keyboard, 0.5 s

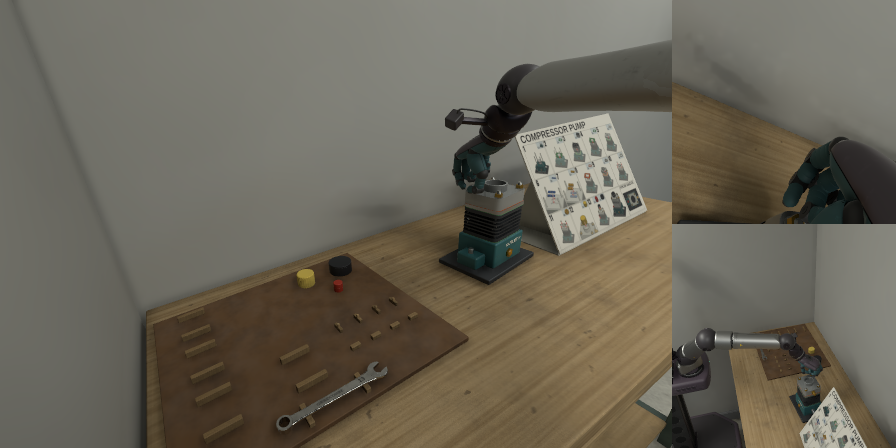R 267 244 682, 0 100 0, -16 0 99, 8, tips 17 30 107, 18 63 108, 6 43 74, -10 40 66, -22 39 59. Base. Camera 417, -3 40 92, 100 9 0

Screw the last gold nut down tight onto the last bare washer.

> d19 r1 w13 x1 thumb 0 -1 0
